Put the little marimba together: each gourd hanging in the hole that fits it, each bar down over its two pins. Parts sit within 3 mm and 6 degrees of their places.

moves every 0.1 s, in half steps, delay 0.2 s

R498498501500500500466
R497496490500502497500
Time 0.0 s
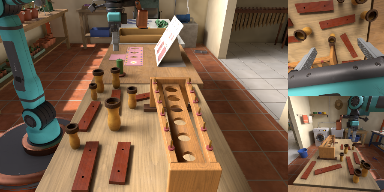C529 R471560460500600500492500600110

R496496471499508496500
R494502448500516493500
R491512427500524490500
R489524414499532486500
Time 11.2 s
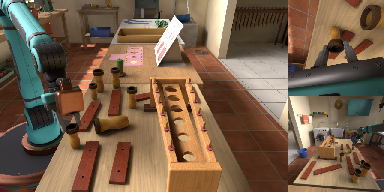C529 R440607387522594474578500563040

R543426488499496498500
R570414481500494500500
R588408475499492498500
R603404472500492500500
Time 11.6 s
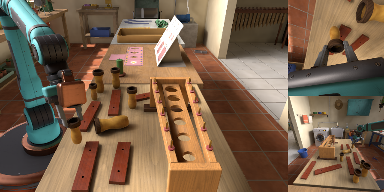C529 R445598386522594474577500564040

R609406470500492500500
R614408469500492500500
R615412468499490498500
R618414468499490498500
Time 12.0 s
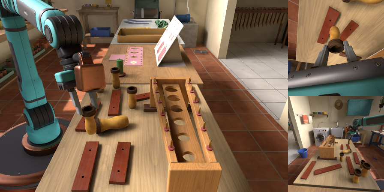C529 R462584381523594475574500567040

R620416467500488497500
R621420466500488497500
R624424466500488497500
R626428465499490498500
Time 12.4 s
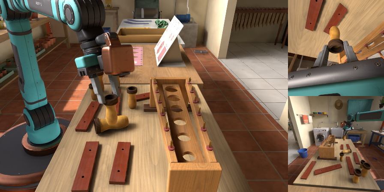C529 R480571376524594476570500572040

R627432464500490500500
R630438465500490500500
R633446462500490500500
R636464463499490498500
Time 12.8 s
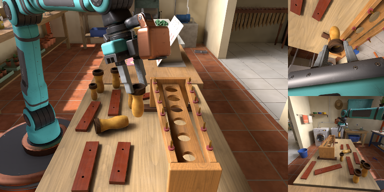C529 R500561370525594478566500575040

R635486464499492498500
R611520469499494498500
R582548477500494497500
R548556487
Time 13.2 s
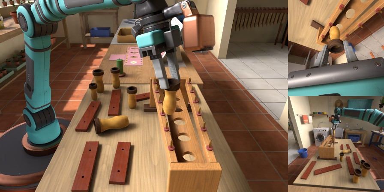C529 R520558364526594479562500578040

R521550495
R506532501
hold
R498506501
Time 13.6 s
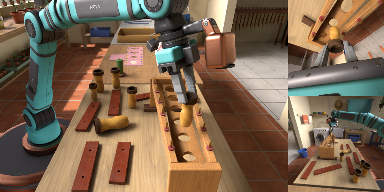C529 R526566362528594480561499579040

R498500501
hold
hold
R497518502498500501500
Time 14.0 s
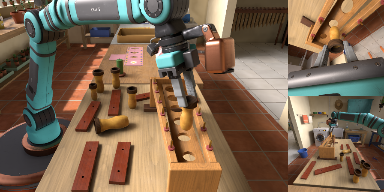C529 R527567362528594480561499579040

R497540502
R498566501
R498582501
R498592501
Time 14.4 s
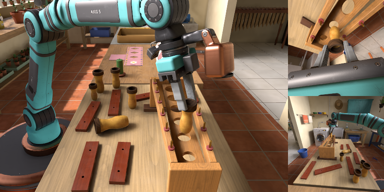C529 R527572362527594479561500579040

R497594502
R497582502
R497566502
R497544502
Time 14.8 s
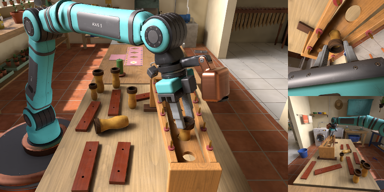C529 R527586362527594479561500579040

R497528502
R497514502
hold
hold
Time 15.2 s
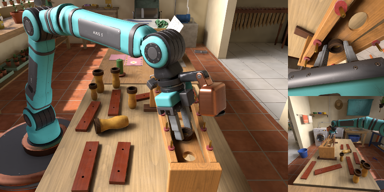C529 R526593362527594479561500579040

hold
R498500501500500500511
hold
hold
hold
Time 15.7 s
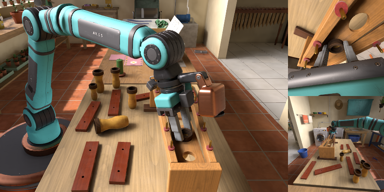C529 R526593362528594479561500579051

R494484505
R489466508
R485440511502508503500
R487416509505518506500
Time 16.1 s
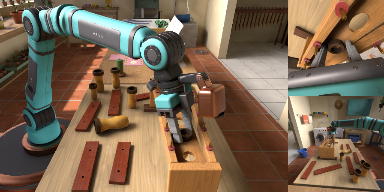C529 R526593362528594479561500579051

R488396507507532510500
R488384507511540512500
R475386513512546513500
R458400523514550512500
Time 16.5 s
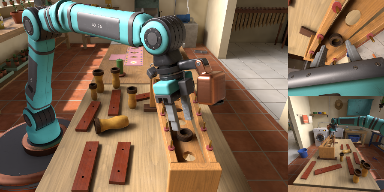C529 R525581363522595479568500573051

R437424536515550511500
R423450544517552510500
R415476547517550510500
R414496548517550510500
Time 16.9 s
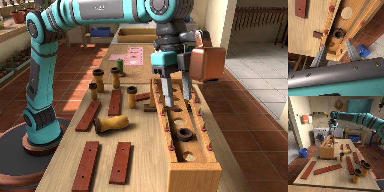C529 R519566367511598482585500553051

R415510547519550509500
R417520546520550507500
R420524546521550505500
R424528545520550503500
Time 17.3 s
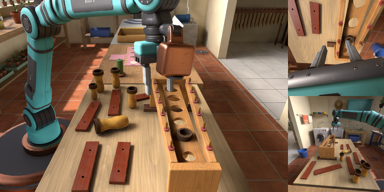C529 R506566374503599489596500528051

R426530544520550503500
R430532543520550500500
R431536541520550500500
R433536541520550497500
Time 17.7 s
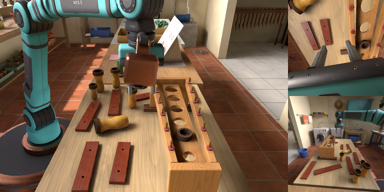C529 R494571380500600500600500502051

R433538541520550497500
R435538540519550496500
R435542540518552494500
R437542539519552491500
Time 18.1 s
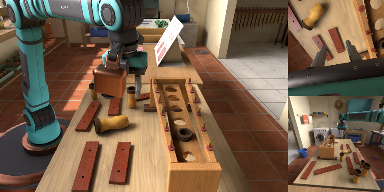C529 R484577386502599510597500475051

R438544540519550491500
R437546539517550490500
R437548539517550490500
R437550539516550488500
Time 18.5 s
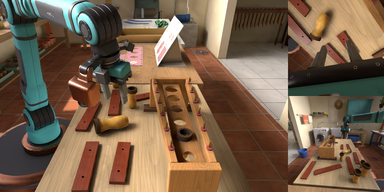C529 R475584392511598518586500450051

R437554539515550487500
R435556540512550486500
R432562539512550486500
R431568541511550485500
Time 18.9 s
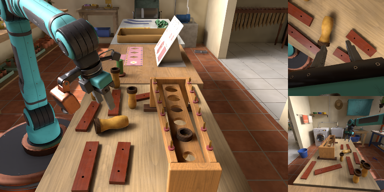C529 R466592398522595522570501429051

R432574539511548485500
R438576538508544484500
R455572530506536488500
R476562522
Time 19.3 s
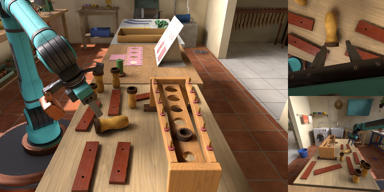C529 R456603404536591521549501413051

R492544513500512497500
hold
R498510504500502500500
hold
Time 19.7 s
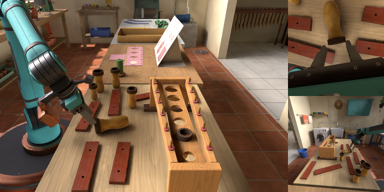C529 R452613407542589518537501407051

R498498501
hold
hold
R504510502497500500527
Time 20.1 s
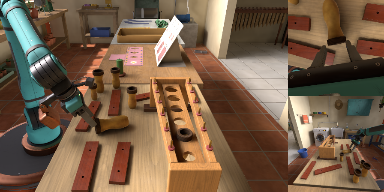C529 R452614407542589517537501407051

R510522503
R515532504
R516536505
R515530507
R509522506
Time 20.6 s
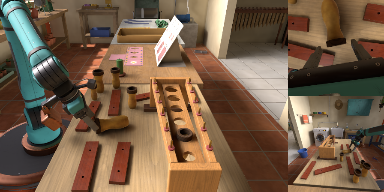C529 R454617407542589517537500407078

R506512505
hold
R500500503
hold
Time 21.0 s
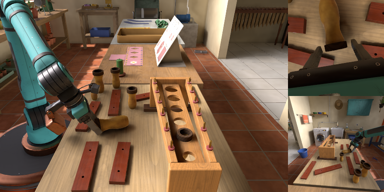C529 R456621408542589517537500407078

hold
R498500501
hold
R498502501
hold
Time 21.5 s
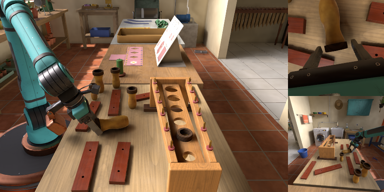C529 R456621408542589516537500407078

hold
hold
R498496501500500500460
R498496501500500500460
R498496501500500500460
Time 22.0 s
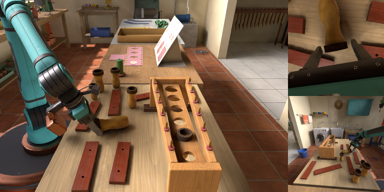C529 R456622408542589516537500407078

R498498501500500500460
R498494501500500500490
R497482502500500500490
R497468502500498503490
R494460502496492508500
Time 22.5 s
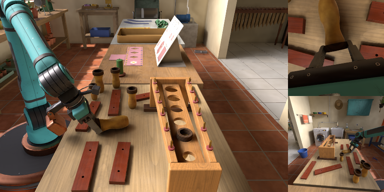C529 R456621408542589517537500407057

R494458502492484516500
R492460503488476524500
R491460501485470531500
R491460501482466533500
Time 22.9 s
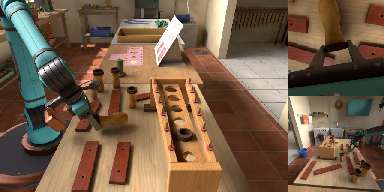C529 R455616408537592516541500409057

R491462501479466533500
R491464501478466531500
R490466500478466531500
R492466499475466530500
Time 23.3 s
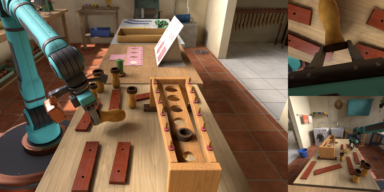C529 R454611408518598512556500417057

R493466498474466529500
R494466499471464528500
R494466499472464526500
R496466498470464524500
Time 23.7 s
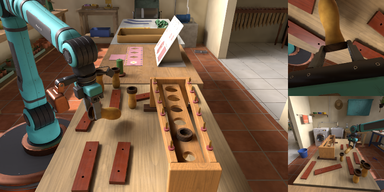C529 R453606408501600501570500429057

R496466498469466522500
R498466497466466522500
R498466497465466520500
R499466498464464519500
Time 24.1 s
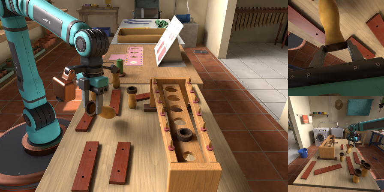C529 R453601407489598484583500444057

R499464498465466516500
R502464499463464514500
R503464498462466513500
R504464499462464513500
